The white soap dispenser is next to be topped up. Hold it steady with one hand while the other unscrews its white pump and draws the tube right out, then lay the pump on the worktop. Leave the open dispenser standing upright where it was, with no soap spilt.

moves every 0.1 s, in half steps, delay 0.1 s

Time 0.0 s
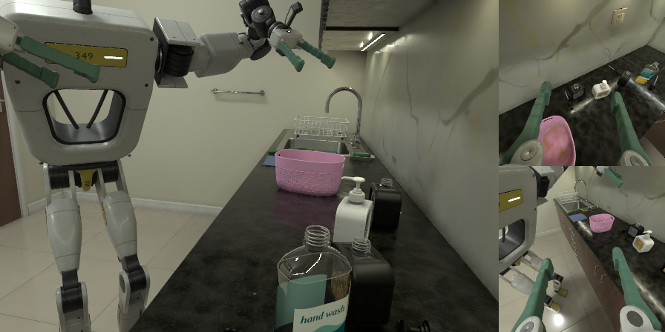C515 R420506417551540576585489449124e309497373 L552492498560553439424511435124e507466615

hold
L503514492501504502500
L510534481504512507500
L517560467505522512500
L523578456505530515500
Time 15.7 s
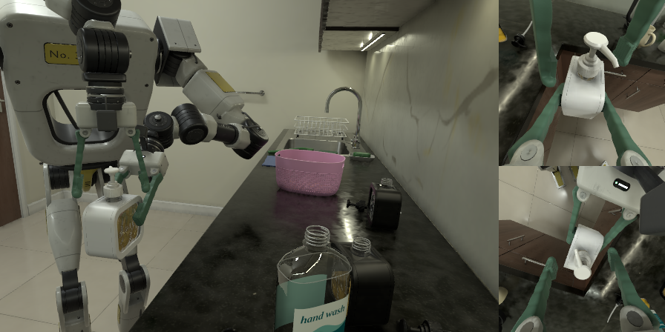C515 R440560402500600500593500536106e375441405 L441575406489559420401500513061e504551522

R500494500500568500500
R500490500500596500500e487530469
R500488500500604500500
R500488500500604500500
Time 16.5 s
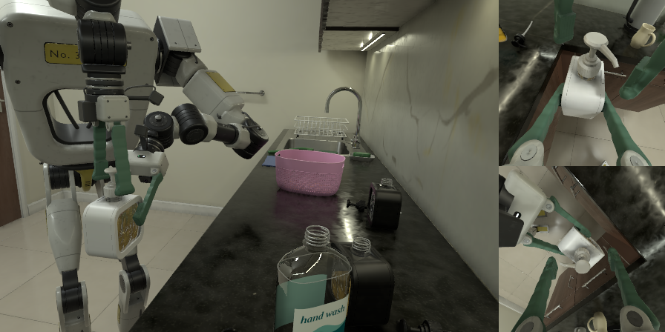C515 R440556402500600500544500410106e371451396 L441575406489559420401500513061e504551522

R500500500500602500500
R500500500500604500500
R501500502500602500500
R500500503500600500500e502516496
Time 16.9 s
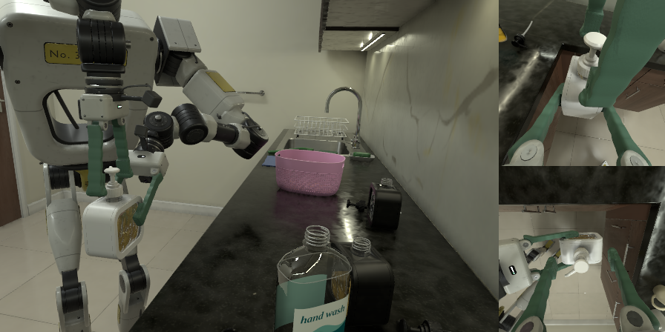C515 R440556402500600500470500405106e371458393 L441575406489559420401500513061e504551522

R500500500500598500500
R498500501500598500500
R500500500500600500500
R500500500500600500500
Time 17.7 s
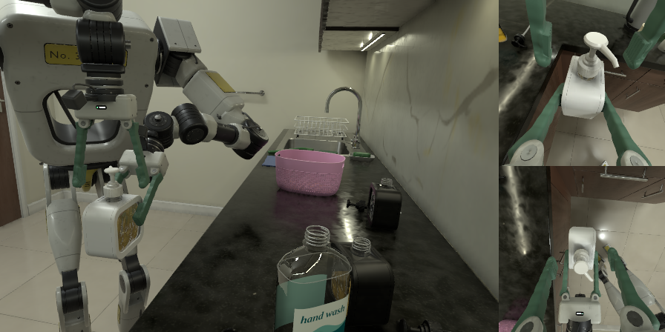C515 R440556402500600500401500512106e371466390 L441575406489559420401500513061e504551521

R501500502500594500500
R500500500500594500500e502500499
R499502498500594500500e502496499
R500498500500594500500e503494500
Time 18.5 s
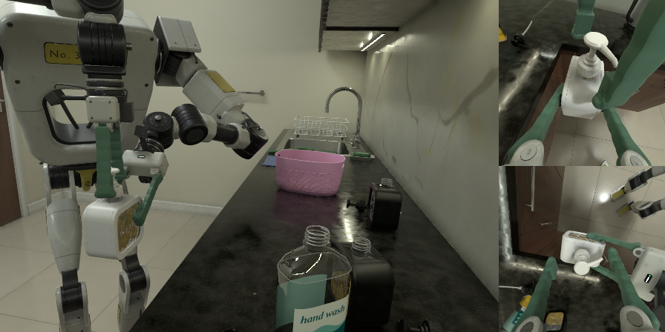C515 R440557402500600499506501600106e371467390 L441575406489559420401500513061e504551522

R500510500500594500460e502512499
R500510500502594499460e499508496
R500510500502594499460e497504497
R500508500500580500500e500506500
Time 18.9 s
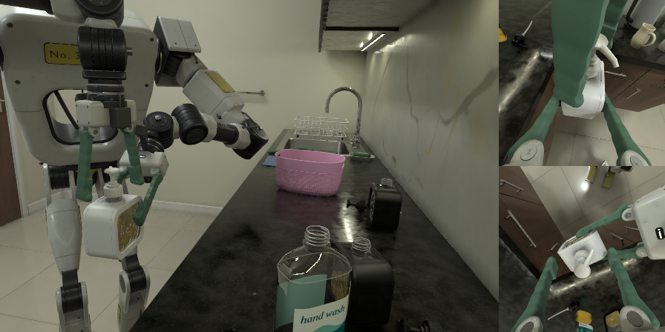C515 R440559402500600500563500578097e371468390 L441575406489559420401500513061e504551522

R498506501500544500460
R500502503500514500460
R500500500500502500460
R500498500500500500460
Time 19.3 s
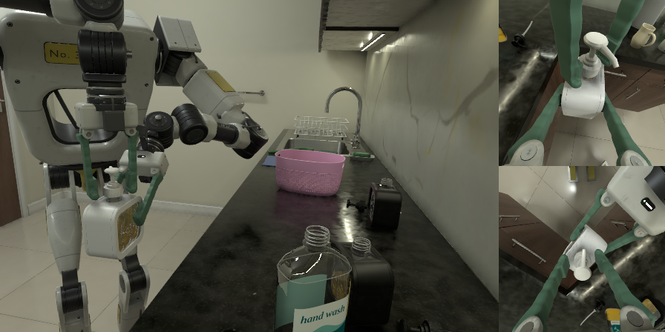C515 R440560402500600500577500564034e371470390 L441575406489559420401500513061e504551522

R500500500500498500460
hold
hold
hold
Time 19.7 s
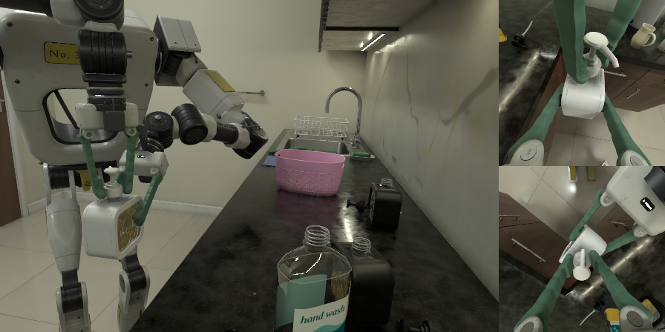C515 R440560402500600500577500564033e371470390 L441575406489559420401500513061e504551522

hold
R498498501500460500500e499460508
R498498501500418500500e500444516
R498496501500400500500
R498498501500400500500
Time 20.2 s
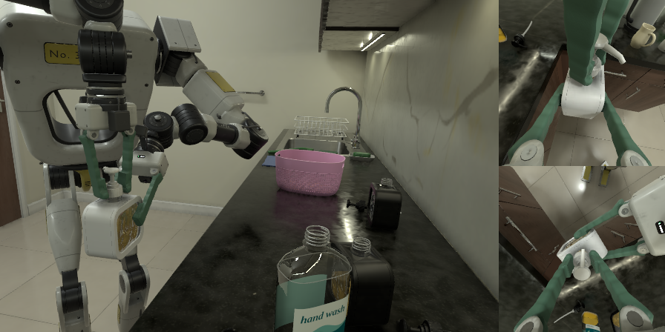C515 R440560402500600500529500596033e371462392 L441575406489559420401500513061e504551522

R499500498500400500500e503472513
R499500498498400501500
R500498500497400500500
R498496501497398500500
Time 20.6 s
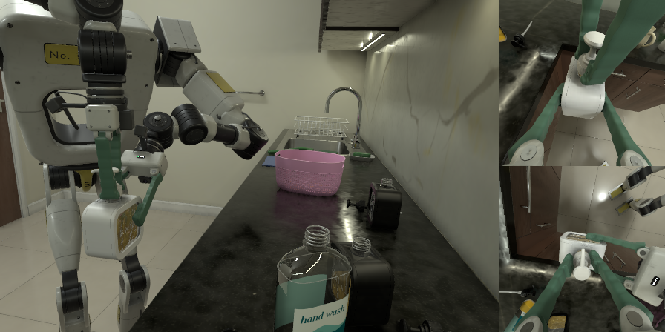C515 R440560402500600500465500594033e372457394 L441575406489559420401500513061e504551522

R498498501498396501500e505472515
R500500500500396500500
R500500500500396500500e504470517
R500500500499396498500
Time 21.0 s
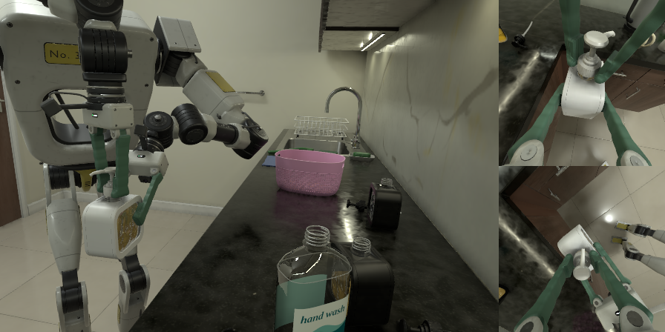C515 R440560402500600501409500542033e373451397 L441575406489559420401500513061e504551522

R498498501499396498500
R498498501498396501500e507472520
R500498500498396501500
R500498500500404500500e507470523
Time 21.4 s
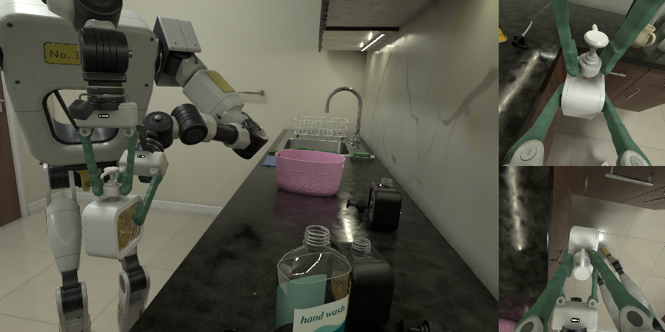C515 R440560402500600500409500458033e374445401 L441575406489559420401500513061e504551522

R498500501500412500500
R497498500499416498500e501490507
R498498501500416500500
R499498498500416500500e501496504
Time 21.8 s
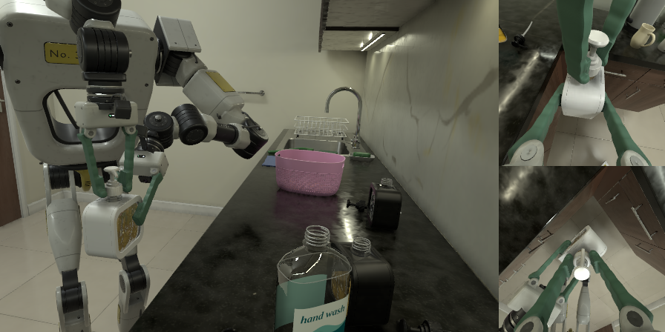C515 R440559402500600501452501412033e374442404 L440575406489559420401500513061e504551522

R500498500498416501500e499502498
R498500501498416501500
R500500500500416500500e499500498
R499498498500416500500
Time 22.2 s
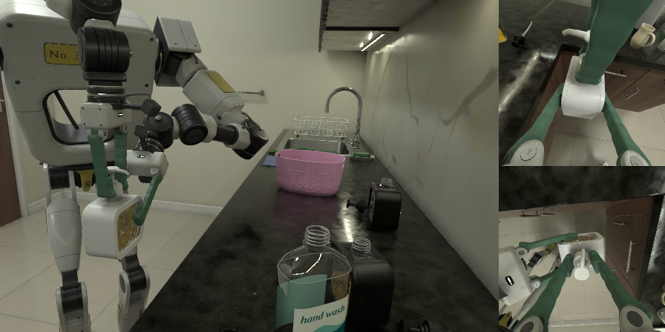C515 R440559402500600501505501400033e374442404 L441575406489559420401500513061e504551522

R499500498499416498500e499500498
R500496500499438498500e496506493
R498490501500472500500
R498490501
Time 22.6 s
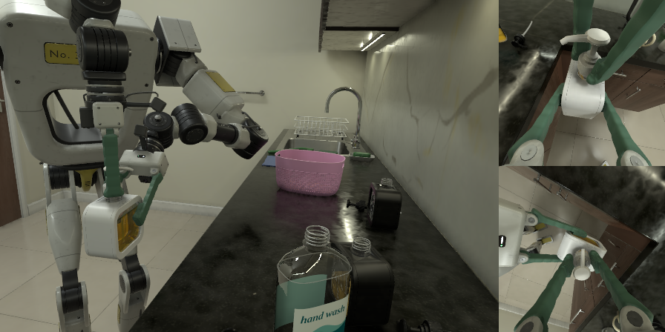C515 R440559402500600500547500412033e374442403 L441575406489559420401500513061e504551522

Re500500500
R500498500
hold
hold
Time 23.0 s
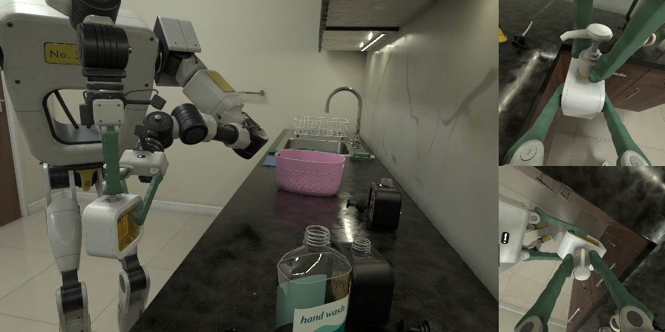C515 R440558402500600500547500412033e374442403 L441575406489559420401500513061e504551522

R500486500e496502495
R498466501e489496493
R498448501e486484499
R498436501
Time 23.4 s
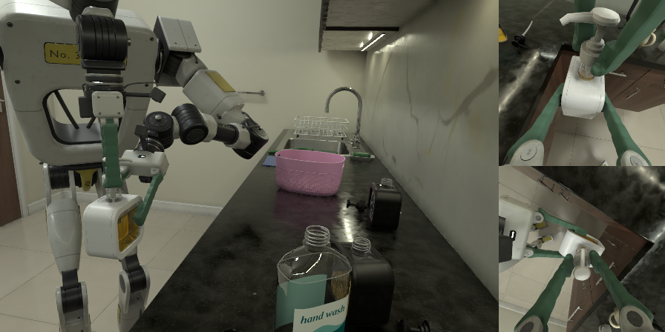C515 R440550402501600500547500412033e371440402 L441575406489559420401500513061e504551522

R500432500
R500432500
R501436502e491478511
R498438501e494484508
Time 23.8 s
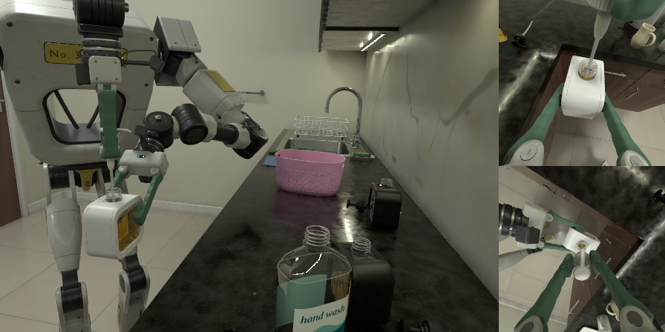C515 R440537402501600500547500412033e368434405 L441575406489559420401500513061e504551522

R500446500
R500456500
R498472501
hold
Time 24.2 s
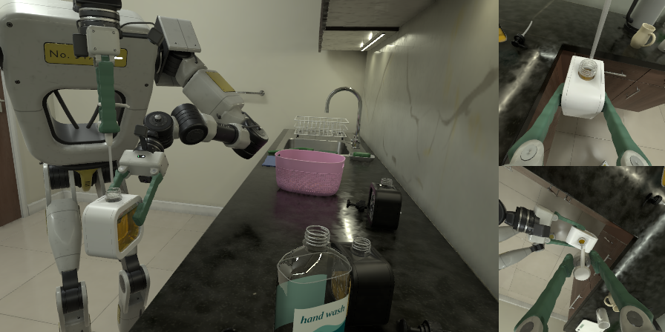C515 R440527402500600500547500412033e367430407 L441575406489559420401500513061e504551522

R500498500
hold
hold
R510500499496506495500 L520496504
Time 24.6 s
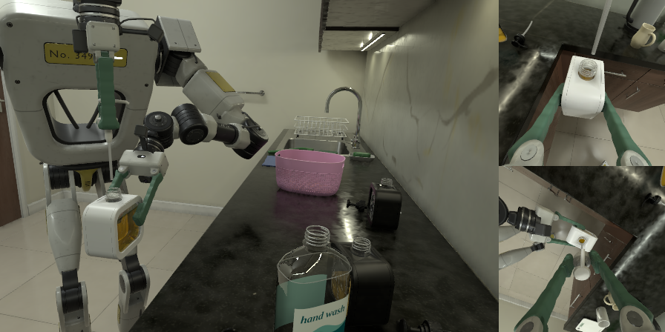C515 R440527402501600500546500411033e367430407 L441575406489559420401500513061e504551522

R525500495493514485500 L550496513500502500500
R542500491489524472500 L582498519500504500500
R558500488487532464500 L600500522497504500500
R566508485486536456500 L606500523497504500500
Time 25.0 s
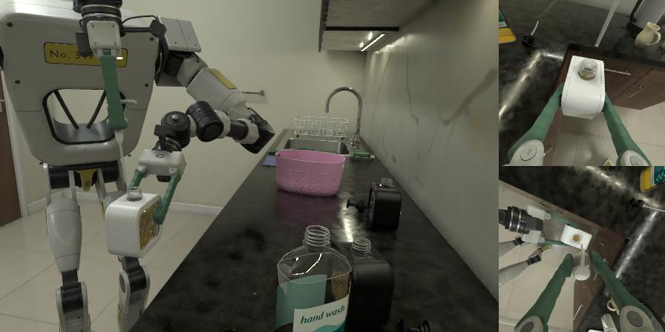C515 R450528399520597490526484405033e363432403 L459576410487559420401500516061e512546532

R571520484488536452500 L607498524500504500500
R572538483491534450500 L609496523500504500500
R574556482494532450500 L607498524499504498500
R572572483495526451500 L607500524499504498500
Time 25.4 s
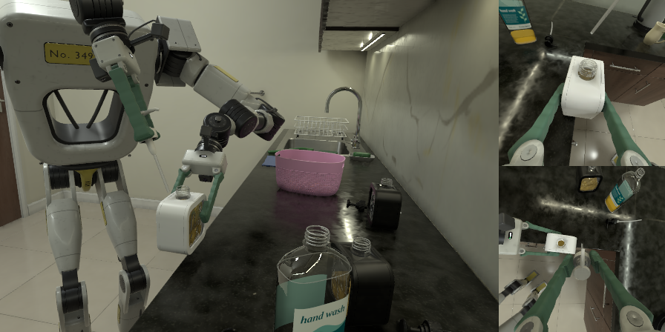C515 R464535396545586477498476403033e362442395 L479576414484559421402500519061e520537546

R568580484495522454500e526584472 L607498524500504500500
R564584485496520456500e527590477 L607498524500504500500
R563586488498518457500 L607498524
R562586487499516456500 L607498524499502498500
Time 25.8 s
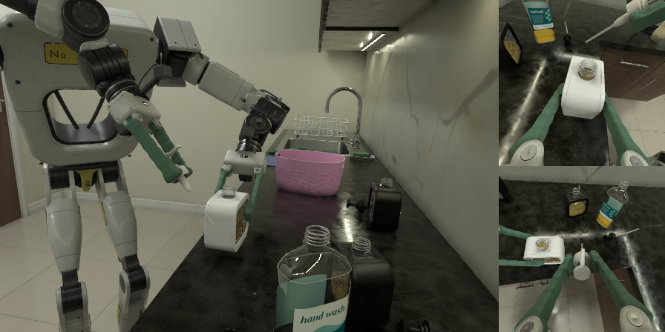C515 R478553393565568467476478406033e368461390 L502576419482559421403500523061e525529555

R562584487499514456500 L606498523499504498500
R558580488501512457500e516624494 L602498521500504500500
R553576489500510460500e517622504 L596498521500502500500
R549574487502508462500 L592498522499502498500
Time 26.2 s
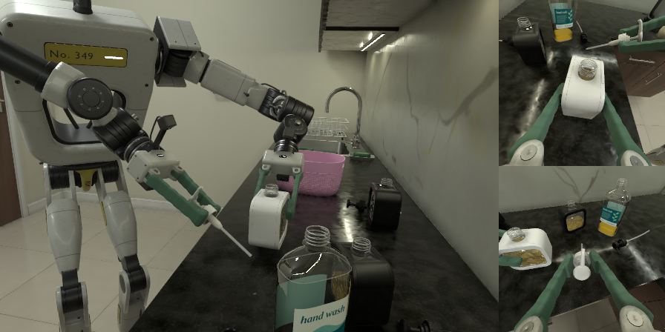C515 R493572390580545460460490409033e373487389 L527576424479559422403500526061e527524558

R548576488502506462500 L598498522499504498500
R543570492499506464500e528618545 L604498524500504500500
R529564497498504473500e511616541 L606500523500504500500
R512554498497500481500e503594534 L603498522
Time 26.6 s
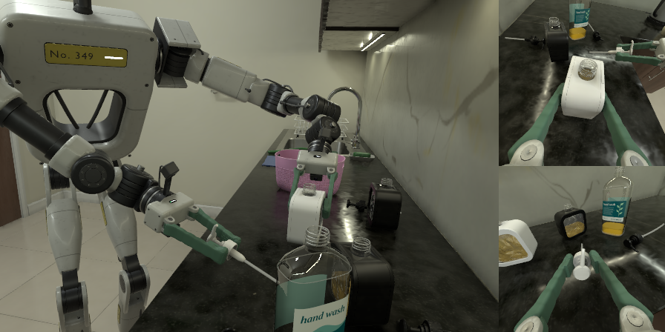C515 R500586388586527456455500411033e378511397 L549576429476558423405500530061e529519554

R503540500495498488500e496570527 L596498521502502499500
R500526503e493552519 L586498518502504499500e512460440
R498514501497500497500 L574500516e511458438
L557498512499500498500e506468448
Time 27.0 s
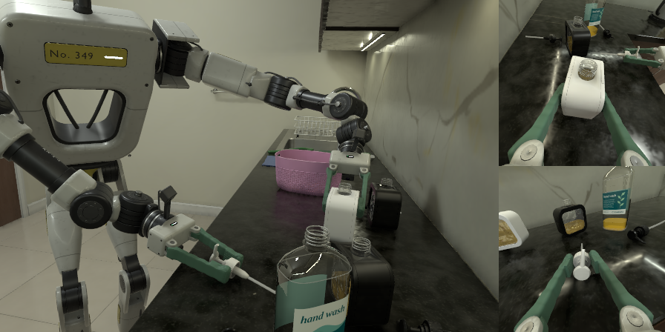C515 R501591388587522456455500411033e377522401 L565576433474559423405500532061e531511542

R500502500 L529498507e504484471
L508498503e503496492
Le503502500
L498496501500500500500e504502502
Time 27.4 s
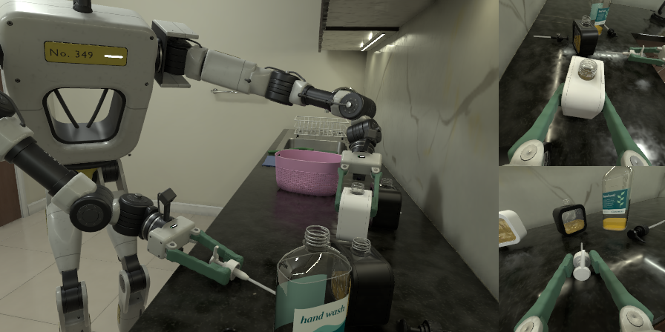C515 R501591388587522456455500411033e377522402 L569576433474559423405500532061e531509538

Le504500502
hold
L500496500
hold
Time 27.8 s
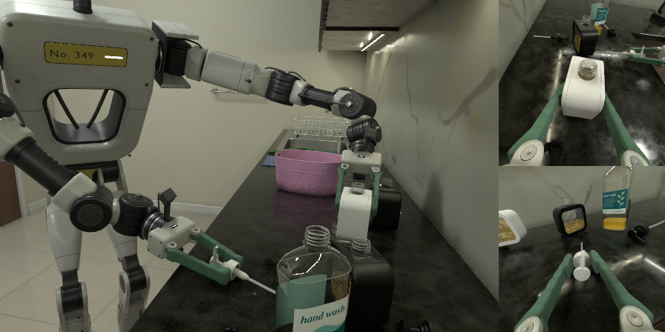C515 R501591388587522456455500411033e377522401 L569576433474559423405500532061e531509538

R497498500500500500540
R499498498500500500540 L500508500
R500500500500500500540 L498522501
R501500502500500500540 L498528501
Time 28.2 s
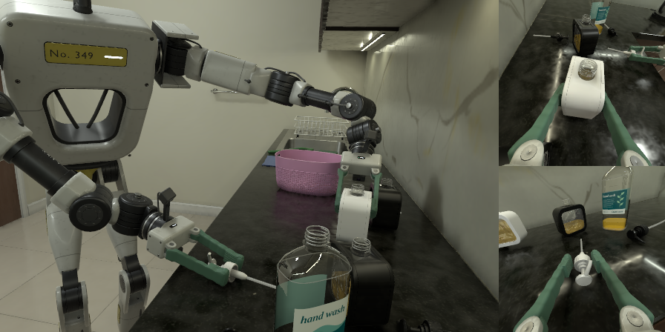C515 R501591388587522456455500411053e377522401 L569579433474559424405500532061e531510537

R498500501500500500540 L501522502
R498498501500500500540 L500512500
R498498501500500500540
R496486501500500500528e491496489
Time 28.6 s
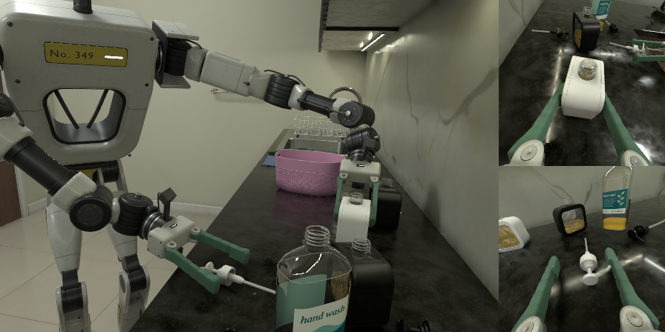C515 R500591388587522456455500411117e377522401 L569582433474559423405500532061e530512536

R491466505e479490476
R484448506501500504500e473470462
R479434510504500507500
R472426513508500512500
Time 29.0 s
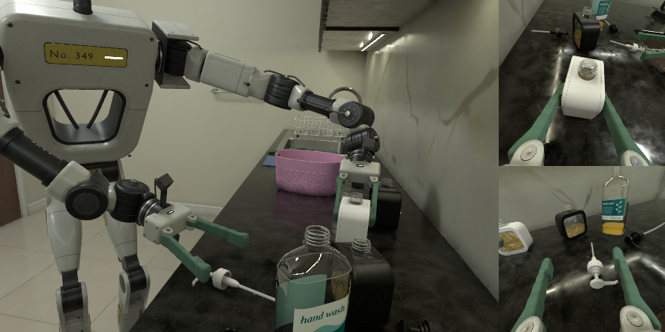C515 R497581389586525456455500411124e372516394 L569582433474558423405500532061e530512537

R466426519510500518500
R464430520511500522500
R467440517511498522500
R473452512509498516500
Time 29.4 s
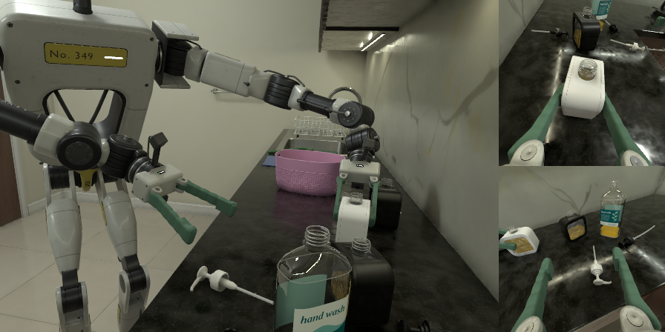C515 R489565394581542459455500411124e362507385 L569582433474559423405500532061e530512536

R479466510506500513500
R487480506505500509500
hold
L500500500
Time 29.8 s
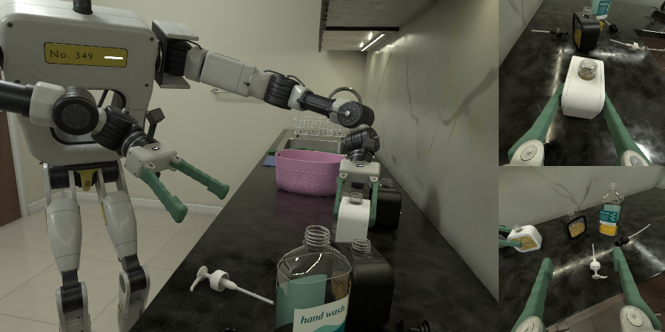C515 R487561395579547461456500410124e359506383 L569582433474559423405500532061e530512537

hold
L500502500501502502530
hold
hold
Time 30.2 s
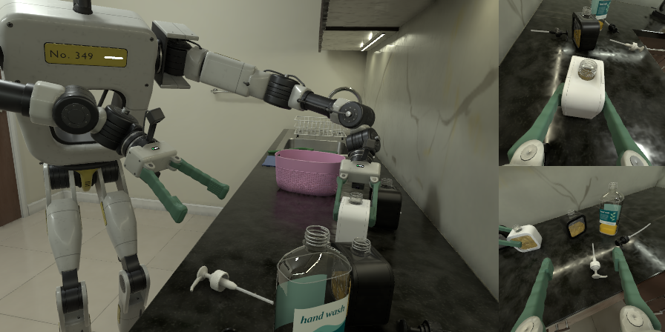C515 R487561395579547461456500410124e359506384 L569583433473558423406500533074e530512535

hold
hold
hold
L500498500500500500506
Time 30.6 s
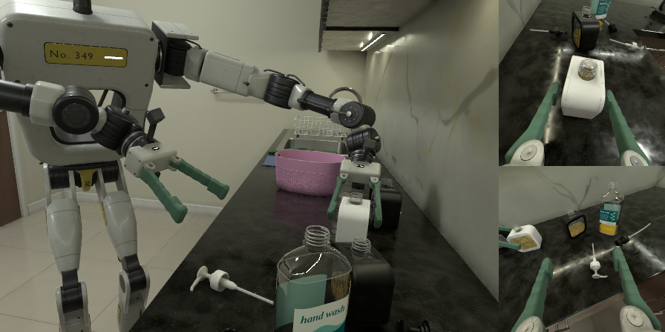C515 R487561395579547461456500410124e359506384 L569583433473559424406500533092e530512534

L502486506
L506468516
L509446526
L511430535
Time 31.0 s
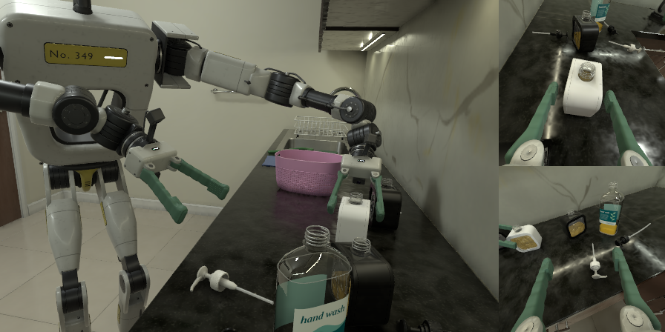C515 R487561395579547461456500410124e359506383 L570576436473559423405500533098e531509540

L511422538
L511418535500500500500
L510424531
L509432529
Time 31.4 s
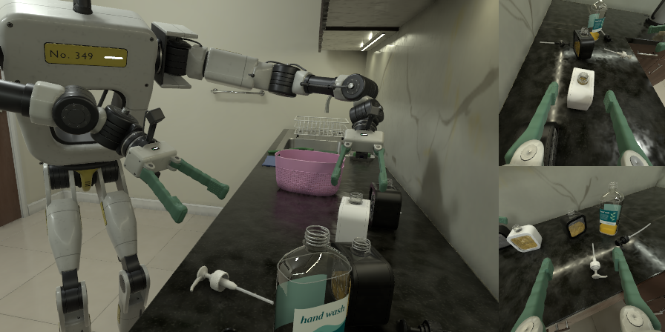C515 R487561395579547461456500410124e359506383 L573559444474559423405500532098e534501549

L505446522
L505462515
L502480509
L501492504
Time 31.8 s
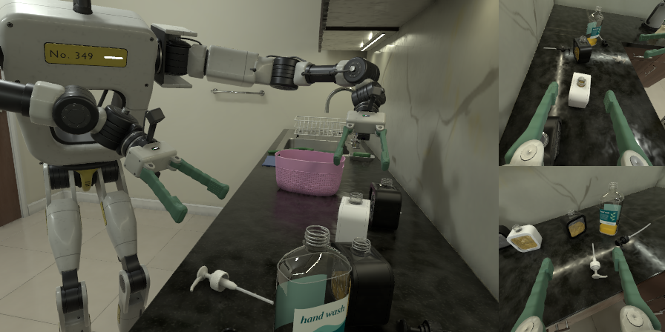C515 R487561395579547461456500410124e359506384 L574550448474559423405500532098e534497552

L500498500
hold
hold
hold
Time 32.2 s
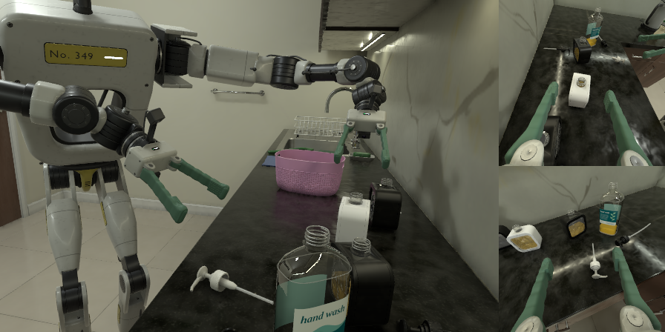C515 R487561395579547461456500410124e359506384 L574550448474559424405500532098e534497552

hold
hold
hold
hold
